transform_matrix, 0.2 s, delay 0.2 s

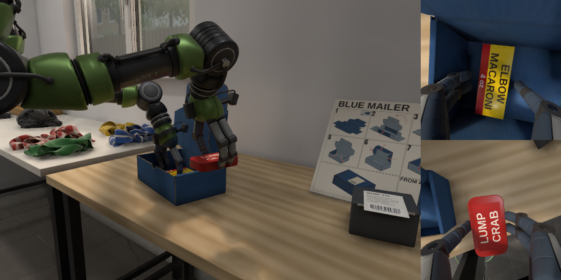R 460 -222 156, 22 -9 -97, -3 -100 8, 53, tips 0 -39 145, 12 30 146, -12 31 147. L 513 83 44, 23 16 -96, 4 -99 -15, 75, tips 0 50 146, 12 -42 147, -12 -42 147. Base. Camera 77 -726 330, 58 79 -21, 81 -59 1
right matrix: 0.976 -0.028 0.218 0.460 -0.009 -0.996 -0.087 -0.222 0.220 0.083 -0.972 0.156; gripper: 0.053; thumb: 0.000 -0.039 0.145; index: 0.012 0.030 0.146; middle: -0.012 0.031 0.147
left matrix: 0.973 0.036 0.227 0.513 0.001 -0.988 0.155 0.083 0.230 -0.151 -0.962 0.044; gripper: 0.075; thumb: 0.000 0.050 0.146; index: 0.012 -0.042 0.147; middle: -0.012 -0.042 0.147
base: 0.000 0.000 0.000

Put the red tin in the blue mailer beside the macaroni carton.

right matrix: 0.975 -0.028 0.219 0.449 -0.009 -0.996 -0.087 -0.168 0.220 0.083 -0.972 0.155; gripper: 0.038; thumb: 0.000 -0.022 0.142; index: 0.012 0.017 0.143; middle: -0.012 0.017 0.144
left matrix: 0.973 0.036 0.226 0.497 0.000 -0.987 0.158 0.099 0.229 -0.153 -0.961 0.134; gripper: 0.068; thumb: 0.000 0.043 0.146
